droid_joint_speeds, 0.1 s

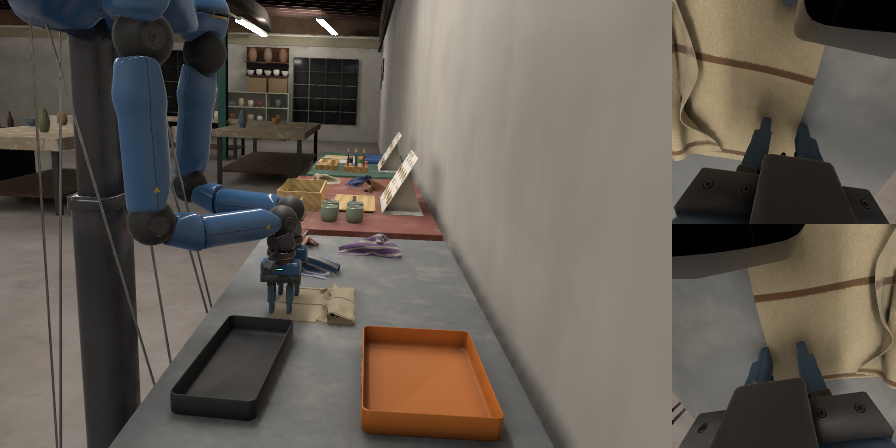R joints -41 -5 96 0 -91 -49, 324 -7 813, 0 0 -100, 100 0 0, 33. L joints -19 -15 105 0 -90 -71, 326 129 813, 0 0 -100, -100 0 0, 32. Torso joints 768. Base. Camera 517 -1359 1342, -4 97 -22, 100 5 4

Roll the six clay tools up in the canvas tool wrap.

[0.03, 0.05, -0.05, 0.00, 0.00, -0.03, 0.74, -0.01, 0.03, -0.03, 0.00, 0.00, 0.01, 0.76, 0.000, 0.000, 0.000, 0.00]
